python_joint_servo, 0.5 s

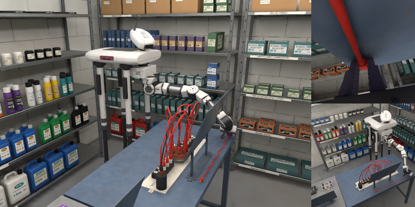R joints -8 93 123 49 -79 -96 50, 899 11 16, 1 71 -71, -100 1 0, 16. Torso joints 677. Base. Camera 1232 -1791 835, -44 84 -31, 88 47 -1
arm.servo_j([-0.137, 1.619, 2.153, 0.847, -1.387, -1.671, 0.879])
arm.gripper.move(0.016)
torso.move(0.677)
base.move(0.000, 0.000, 0.000)

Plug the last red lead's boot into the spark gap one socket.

arm.servo_j([-0.185, 1.696, 2.165, 0.934, -1.426, -1.681, 0.882])
arm.gripper.move(0.000)
torso.move(0.676)
